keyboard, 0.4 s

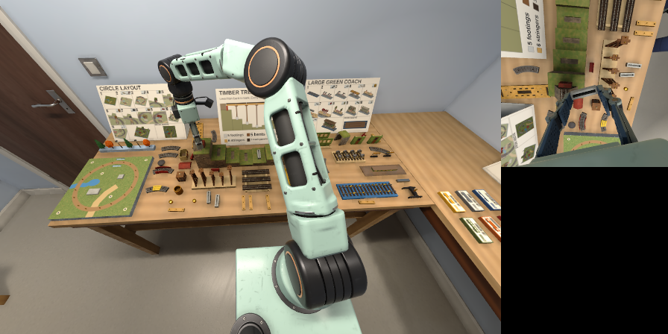R -226 496 531, 0 100 -1, 38 -1 -92, 57. Base. Camera 698, 0 79 61, 100 0 0

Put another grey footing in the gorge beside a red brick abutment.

> d48 f51 w49 e13 x5
